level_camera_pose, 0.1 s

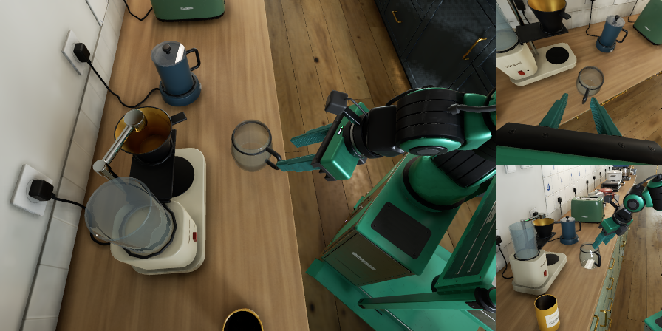R 81 512 284, -51 81 29, 50 0 86, 56. Camera 697, -2 89 45, 100 2 0
R520628321449581529550500586056

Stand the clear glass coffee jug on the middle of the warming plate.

R525635321451579536560501580056
